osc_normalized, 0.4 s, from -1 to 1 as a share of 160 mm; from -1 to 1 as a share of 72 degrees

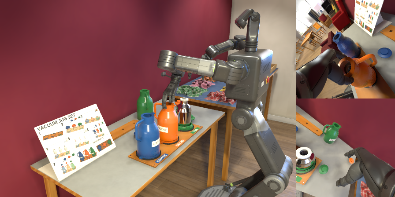R 401 -181 343, 0 0 -100, 100 0 0, 91, tips 15 -7 124, 24 98 127, 6 100 125, -10 40 66, -22 39 60. L 403 197 252, 0 0 -100, 4 -100 0, 70, tips 16 -7 125, 24 -94 128, 6 -88 125, -10 -40 63, -21 -39 57. Base. Camera -392 1457 811, 57 -75 -33, -80 -60 -2

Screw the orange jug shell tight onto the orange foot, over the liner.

[-0.001, 0.002, 0.001, 0.000, 0.000, 0.000, -0.91, 0.000, 0.000, 0.000, 0.000, 0.000, 0.000, 0.000, 0.000, 0.000, 0.000, 0.000, 0.000, 0.000, 0.000, 0.000, 0.000, 0.002, -0.010, -0.001, 0.001, -0.428, -0.14, -0.006, -0.013, -0.008, 0.000, 0.000, 0.000, 0.002, 0.011, -0.005, 0.000, 0.000, -0.018, 0.000, -0.001, -0.011, 0.000, 0.000, 0.000]
